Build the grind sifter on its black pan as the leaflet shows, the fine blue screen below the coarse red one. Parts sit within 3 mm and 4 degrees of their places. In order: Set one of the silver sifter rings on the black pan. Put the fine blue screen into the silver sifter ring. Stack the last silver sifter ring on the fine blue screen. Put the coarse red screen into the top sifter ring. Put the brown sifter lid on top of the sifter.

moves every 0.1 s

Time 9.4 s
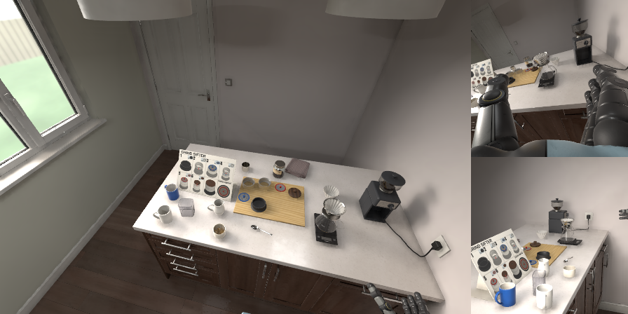C539 R648725316509508599593534489152t500408676i530590678m500590678r470590678e675612225

hold
Ri500503499r500503499
Ri500513494r500513494
Ri500520490r500520490
Ri500528483r500528483
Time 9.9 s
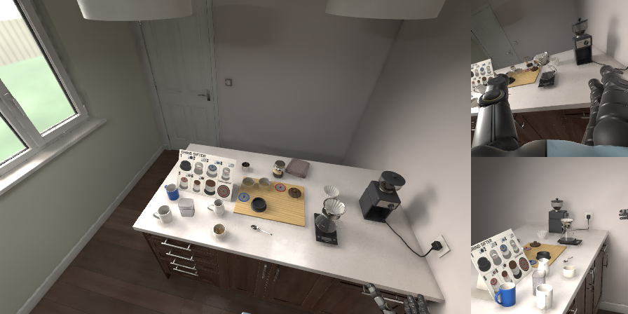C539 R648725316509508599593534489152t500408676i530605671m500590678r470605671e675612225

Ri500522485r500522485
Ri500512490r500512490
Ri500506494r500506494
Ri500504496r500504496
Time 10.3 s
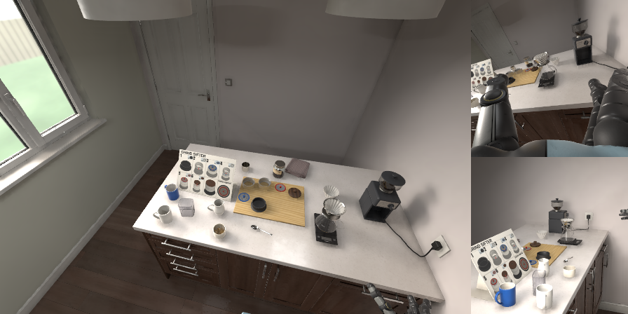C539 R648725316509508599593534489152t500407676i530620662m500590678r470620662e675612225

Ri500503497r500503497
Ri500503497r500503497 B504500500
B515500500
Ri500503497r500503497 B530500500
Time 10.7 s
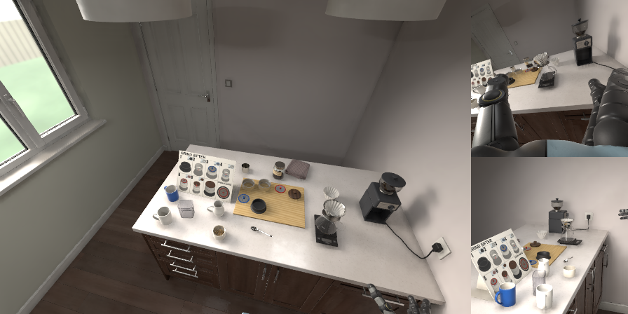C539 R648725316509507599593534489152t500407676i530618663m500590678r470618663e675612224

Ri500503497r500503497 B543500500
B553500500
B559500500
Ri500506495r500506495 B560500500
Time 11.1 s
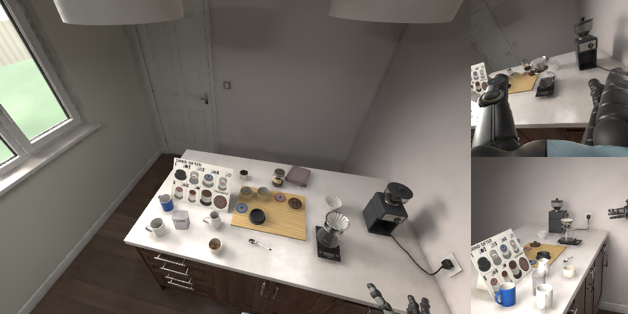C539 R648725316509508599593534489152t500407676i530615665m500590678r470615665e674612222

Ri500506495r500506495 B557500500
B550500500
Ri500505496r500505496 B539500500
Ri500505496r500505496 B524500501
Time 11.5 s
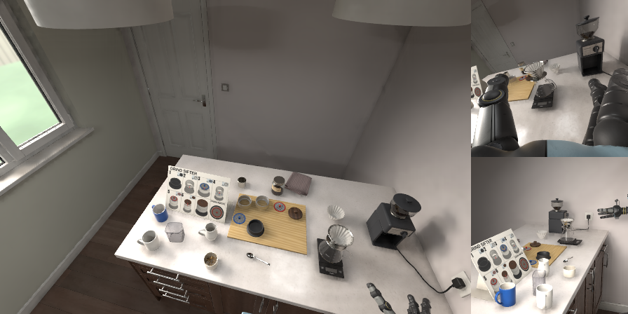C540 R648725315509508599593534489152t500407676i530619662m500590678r470619662e675612224

Ri500505496r500505496
Ri500504496r500504496
Ri500503497r500503497
hold
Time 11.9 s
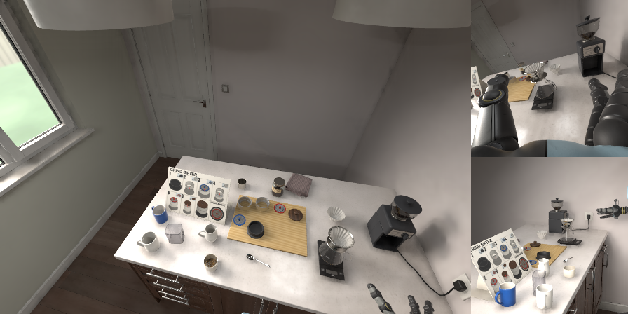C539 R648725316509508599593534489152t500407676i530624658m500590678r470624658e675612225

hold
hold
hold
hold
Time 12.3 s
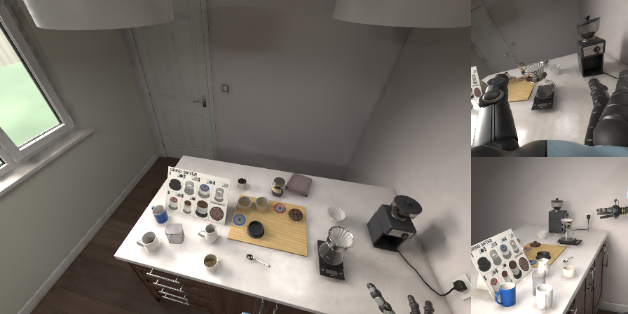C539 R648725316509508599593534489152t500407676i530624657m500590678r470624657e675612225

hold
R494494506499499499500t500502500m500498500
R487488512499497498500t500506500m500494500
R478481522498494497500t500509500m500491500
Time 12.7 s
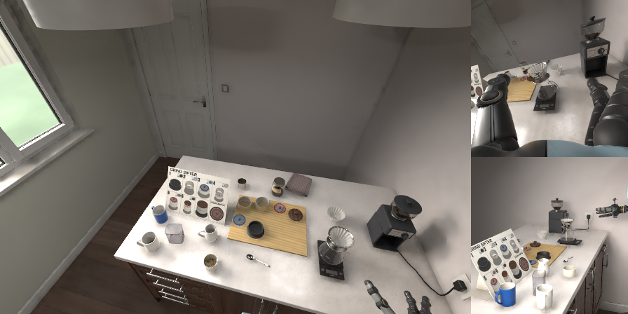C539 R644722319506509599594532491151t500412676i530625657m500586679r470625657e675609227

R472476529497493496500t500510500m500490500
R468474534496492496500t500510499m500490499
R465476536496491495500t500509499m500490499
R463478537497490495500t500507500m500490500
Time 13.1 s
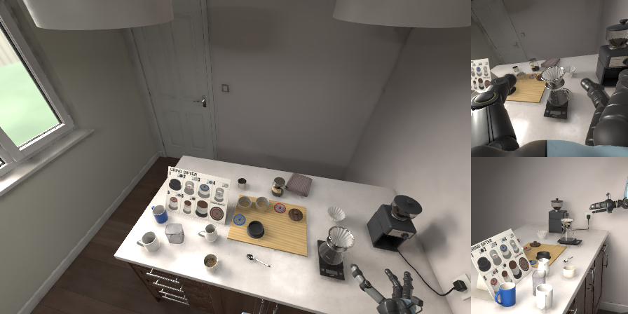C539 R632713332497513599596526499128t500422676i530625657m500574678r470625657e674598239

R463480537497491495500t500506500m500495500
R463483538496491495500t500506500m500495500
R462486538496490495500t500498500m500495500
R461488539496490495500t500506502i500495504m500482501r500495504
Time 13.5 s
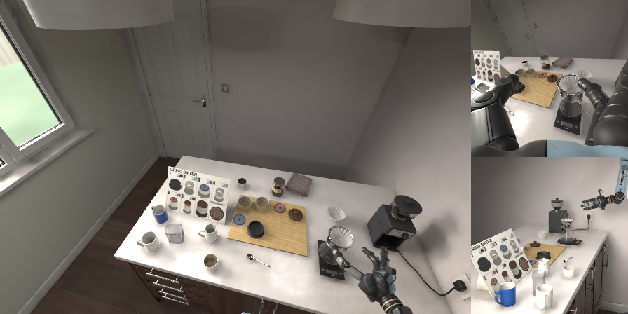C539 R615705350483520597597519513116t500427676i530624657m500566678r470624657e671589257

R462490539496491495500t500499499i500501500m500499500r500501500
R462493539496491495500t500504499i500501499m500504500r500501499
R461496540496490495500t500502499e483486548
R461498540496490494500e481487548
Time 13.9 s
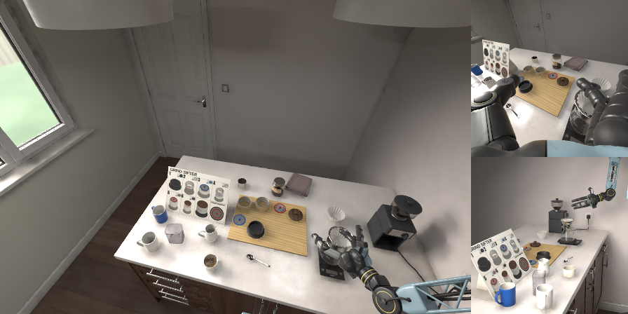C539 R600703365473526593596513524112t500430676i530624657m500565678r470624657e665582278

R461500540496491494500e479487549
R461502540496491494500t500501500e476488549
R462504540495490494500e473489547
R462507539495490494500
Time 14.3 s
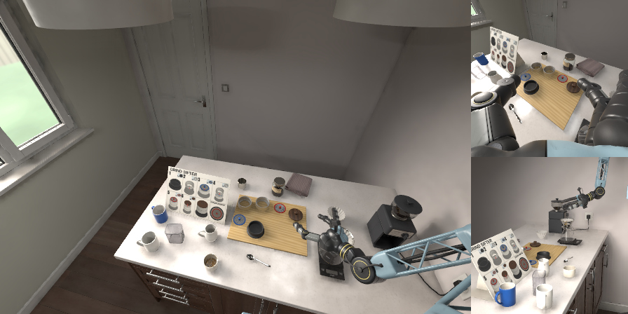C539 R582704384462535586592507538112t500431676i530624657m500566678r470624657e656578298

R463509539495490494500
R462511539496490494500e472497543
R462512539496490494500e472500540
R463515539495490494500e471502539
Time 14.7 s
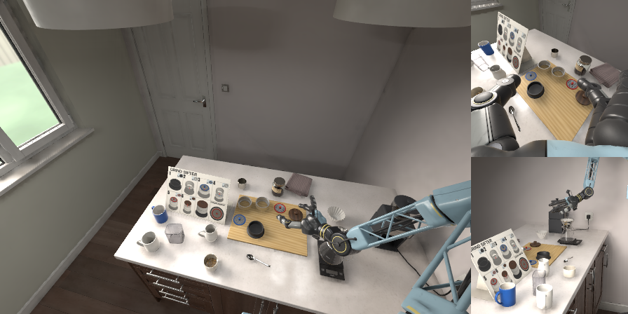C539 R566709401453543577586502551112t500431676i530624657m500567678r470624657e644577317

R464517538495490494500e470503539
R464519538495490494500e471507537
R465520538495489493500e472510535
R465522537495489493500e475514532
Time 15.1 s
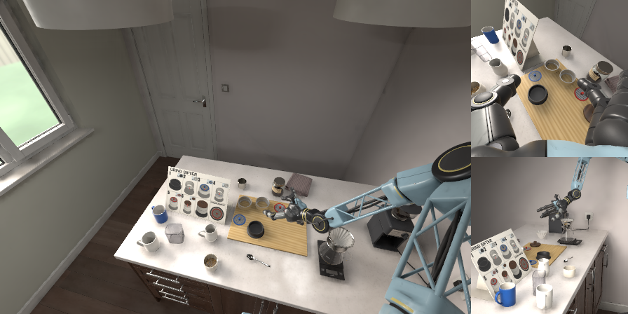C539 R552717415446551567578499563112t500431676i530625657m500567678r470624657e633581332

R466524536495489493500
R467527535495488493500
R469526533495488493500e492536522
R479519523496491494500e501532512
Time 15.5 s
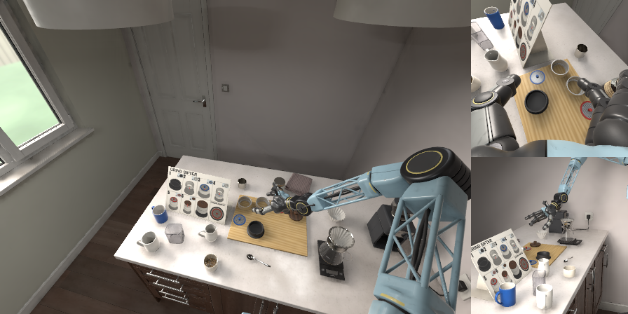C539 R538728430441561553566498575112t500431676i530625657m500567678r470624657e627594343

R490511512498495496500e504522505
R494506505499497498500
R493506504498497499500
R494506507499498499500
